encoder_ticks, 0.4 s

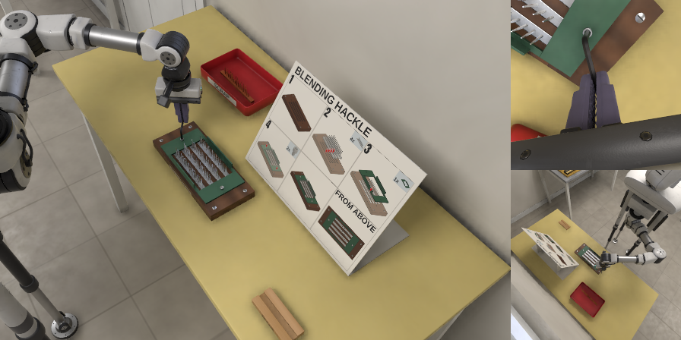R joints -65 100 88 113 80 88 80, 687 61 73, 0 1 -100, -78 62 1, 4. Torso joints 557. Base. Camera 299 -818 1008, 37 51 -78, 81 -58 0
1310,3189,3047,3337,2956,3053,2961,4,557,0,0,2048

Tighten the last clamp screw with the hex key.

1333,3228,2999,3335,2902,3080,2901,0,557,0,0,2048
